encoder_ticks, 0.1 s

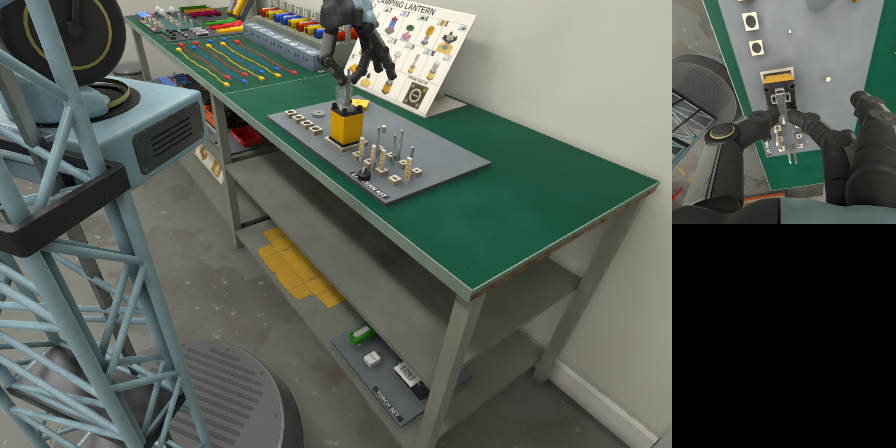R joints 20 26 0 119 -3 32 28, 600 -204 983, 6 -5 -100, 70 -71 7, 7, tips 0 -17 175, 30 95 176, 0 13 177, -30 98 176. Torso joints 536. Camera -335 -523 1288, 75 27 -60, 36 -93 2
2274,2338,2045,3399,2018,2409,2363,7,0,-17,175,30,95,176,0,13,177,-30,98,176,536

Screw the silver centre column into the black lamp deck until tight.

2189,2346,1956,3388,2054,2431,2606,0,0,7,162,30,94,176,0,-24,155,-30,98,176,536
